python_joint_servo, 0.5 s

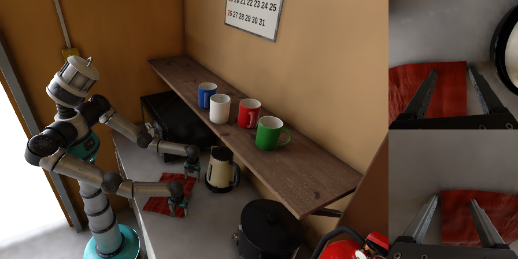R joints 55 -5 -44 31 44 -77 -68, 501 11 14, -3 20 -98, -100 -3 3, 61. L joints 43 8 -6 49 4 -94 -90, 494 253 15, -5 12 -99, 100 3 -5, 60. Torso joints 411. Camera 790 -709 1055, -23 79 -57, 96 29 0
right.servo_j([0.959, -0.086, -0.761, 0.545, 0.767, -1.351, -1.186])
right.gripper.move(0.061)
left.servo_j([0.753, 0.145, -0.109, 0.847, 0.063, -1.646, -1.566])
left.gripper.move(0.060)
torso.move(0.411)

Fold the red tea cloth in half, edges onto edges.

right.servo_j([0.960, -0.089, -0.761, 0.532, 0.767, -1.342, -1.192])
right.gripper.move(0.048)
left.servo_j([0.755, 0.144, -0.108, 0.839, 0.065, -1.644, -1.568])
left.gripper.move(0.048)
